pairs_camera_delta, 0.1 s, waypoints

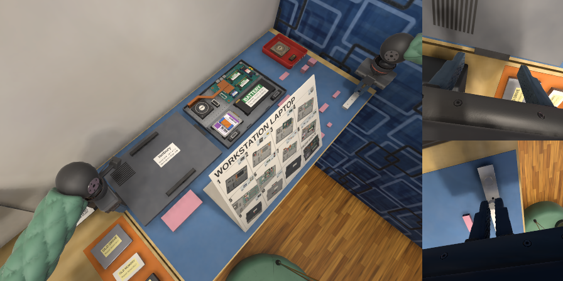R 577 -195 906, 3 42 91, 71 63 -31, 9. L -301 181 726, 2 42 91, 71 63 -31, 80. Base. Camera 793, -2 -42 -90

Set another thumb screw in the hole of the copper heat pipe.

R: position x=-64 y=-20 z=-33 rotation rx=-0.2 ry=-0.3 rz=+0.2 grip=-9 | L: position x=+0 y=+0 z=-1 rotation rx=+0.2 ry=+0.2 rz=-0.1 | base forward=+0 left=+0 turn_left=+0.0
